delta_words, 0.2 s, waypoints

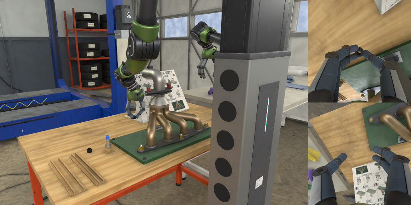R 292 171 1230, 0 100 0, -88 0 -47, 62, tips 0 -40 145, 12 39 146, -12 39 147. L -111 375 1167, -10 100 0, 100 10 3, 9, tips 0 15 144, 12 -11 146, -12 -11 146. Base. Camera 453, 0 25 97, 100 1 0

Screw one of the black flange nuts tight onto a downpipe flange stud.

R right 0 tipaway 0 open 1t500500500i500500500 L left 35 up 45 tipaway 0 close 9t500489496i500509496m500508497 B500501500
